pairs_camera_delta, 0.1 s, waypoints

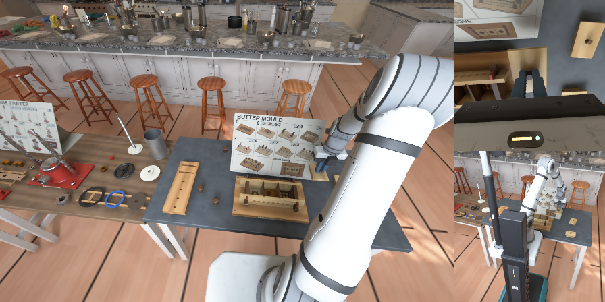R 402 80 780, 1 69 72, 100 7 -7, 11. Base. Camera 1563, 0 -69 -72

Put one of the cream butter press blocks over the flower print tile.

position x=-53 y=+8 z=-7 rotation rx=+0.0 ry=-0.5 rz=-0.3 grip=-11 | base forward=+0 left=+0 turn_left=+0.0
